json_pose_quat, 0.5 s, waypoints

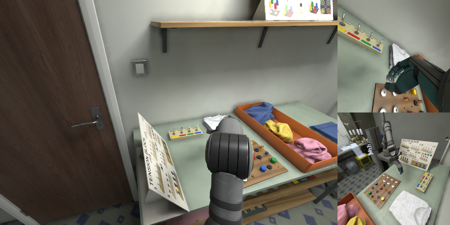R 498 -276 926, 0 0 -100, 87 -48 0, 21, tips 13 22 104, 20 56 105, 5 56 105. Base. Camera 25 134 1483, 80 -22 -56, -27 -96 0
{"arm": {"position": [0.498, -0.276, 0.926], "rotation": [0.000, 0.862, 0.508, -0.003], "gripper": 0.021, "thumb": [0.013, 0.022, 0.104], "index": [0.020, 0.056, 0.105], "middle": [0.005, 0.056, 0.105]}, "base": [0.000, 0.000, 0.000]}

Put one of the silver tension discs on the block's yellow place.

{"arm": {"position": [0.657, -0.131, 0.926], "rotation": [0.002, 0.792, 0.610, 0.000], "gripper": 0.006, "thumb": [0.013, 0.031, 0.101], "index": [0.019, 0.050, 0.104], "middle": [0.005, 0.051, 0.104]}}
